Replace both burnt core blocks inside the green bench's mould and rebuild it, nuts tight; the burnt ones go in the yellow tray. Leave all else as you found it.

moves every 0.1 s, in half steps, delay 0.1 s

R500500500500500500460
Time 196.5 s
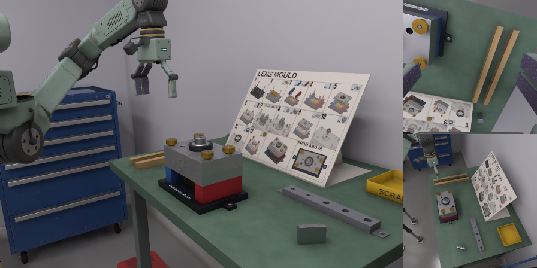C515 R466531473500600500429500570120e399505522

R490502503500510500460
R476506508500524500460
R453510517500546500460
R430516525500570500460e456546535
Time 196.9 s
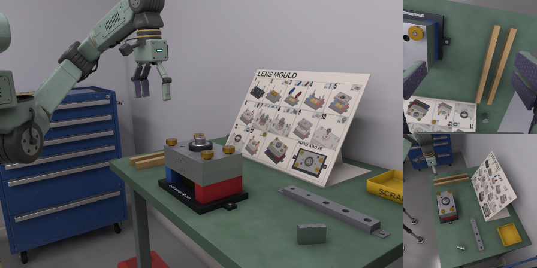C515 R461532474501600500442500581100e397510525

R410520533500590502460e420532532
R400522535500600502460e393520522
R402522533500598502460e395524516
R408522531500592502500e419546520
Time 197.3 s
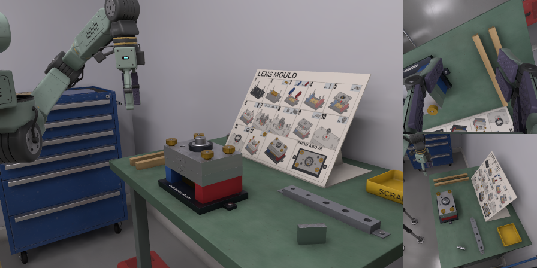C515 R442537481501600500505500600063e377516531

R428516523500572502500e443540514
R451512516500550502500e454522505
R473506510500528502500e470506498
hold
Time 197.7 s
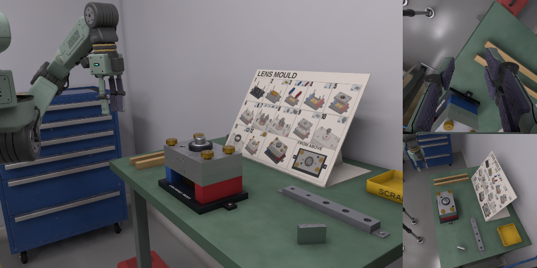C515 R430540485501600500543499590042e367522533

R498500502500502502500
hold
hold
B500499500
B501495498
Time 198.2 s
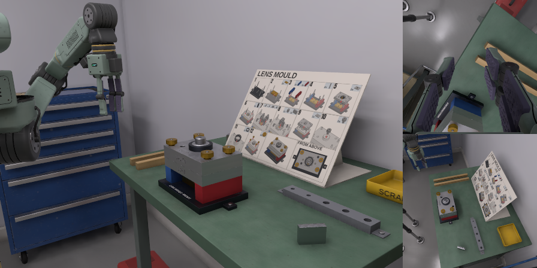C515 R430540485500600500544500590042e367522533

B502489496
R502500498 B503483494
B503478493
B504473491
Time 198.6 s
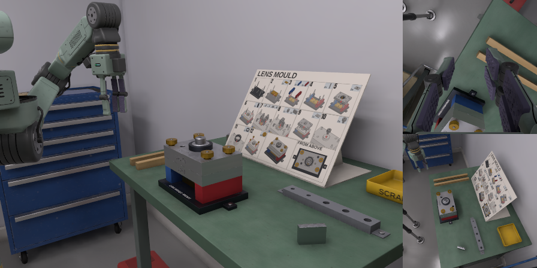C515 R435540481500600500545500589042e374522528

B504469490
B505465488
B505462487
B506460486
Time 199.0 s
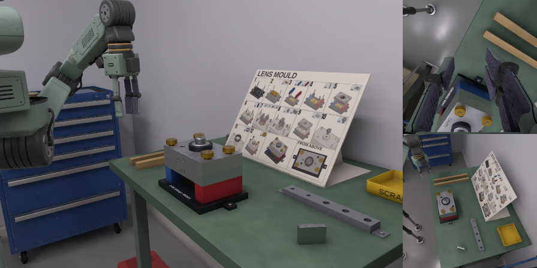C515 R448540470500600500548500588042e390522518

B506458486
B506457485
B506455485
B506456485
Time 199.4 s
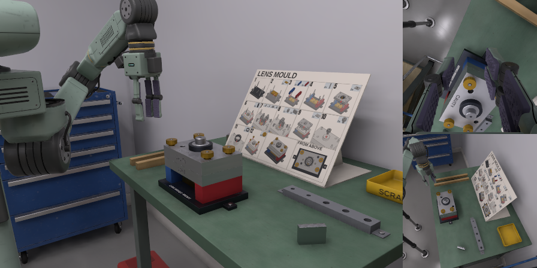C515 R465540454500600500551500586042e409522505

B506456485
B506459485
B506460486
B505464488
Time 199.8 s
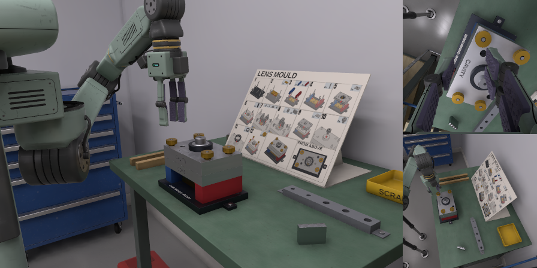C515 R482540438500600500555500583042e427522492

B505467489
B504471490
B504476492
B503480493
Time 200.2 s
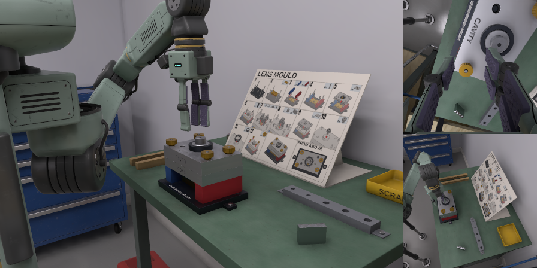C515 R494540426500600500558500582042e440522482

B502485495
B501491497
hold
hold
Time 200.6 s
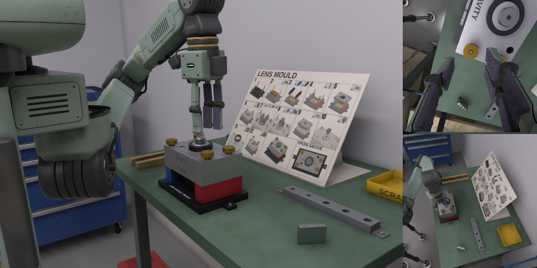C515 R498540420500600500559500581042e444522478

R500504500
R500522502500502500500
R500544504500504500500
R500554504500504500500
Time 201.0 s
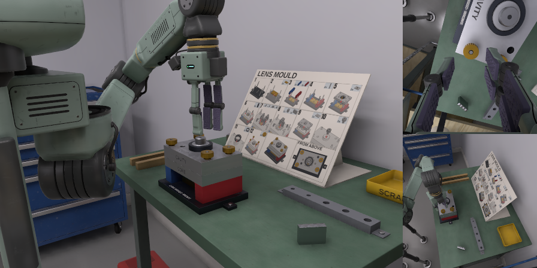C515 R498543421500600500559500580042e444526479

R500550502500504500500e493532511
R500542502e492524507
R500534500e492520507
R500518500
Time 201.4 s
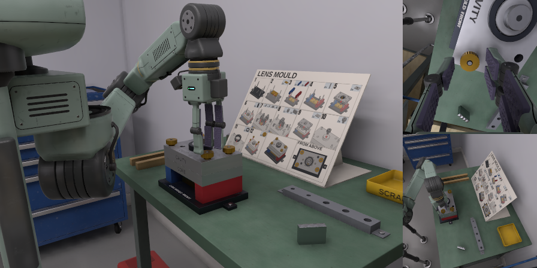C515 R498553421500600500561500579042e443531481

R500506500
R500500500
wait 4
R502500498
hold
